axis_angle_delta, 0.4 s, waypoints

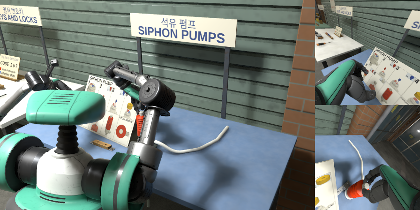R 550 -67 195, 0 1 -100, 10 -100 -1, 13, tips 15 32 124, 24 59 125, 6 60 125, -10 43 56, -22 42 51. L 521 255 261, 50 -49 -71, -70 -71 0, 34, tips 15 -13 125, 15 -81 126, 6 -43 74, -10 -40 66, -21 -39 59. Base. Camera -511 -525 786, 85 30 -44, 32 -95 -4

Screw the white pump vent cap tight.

right position: -0.2 0.2 0.0; rotation: 0.00 0.04 -1.00 6.6; gripper: 2.0; thumb: 0.0 -0.5 0.0; index: 0.0 0.5 0.0; middle: 0.0 0.5 0.0; ring: 0.0 0.0 0.0; little: 0.0 0.0 0.0
left position: -0.1 0.0 0.1; rotation: -0.05 -0.16 -0.99 0.9; gripper: 3.4; thumb: 0.0 0.1 0.0; index: 0.0 0.0 0.0; middle: 0.0 0.0 0.0; ring: 0.0 0.0 -0.1; little: 0.1 0.0 0.0
base: 0.0 0.0 0.0
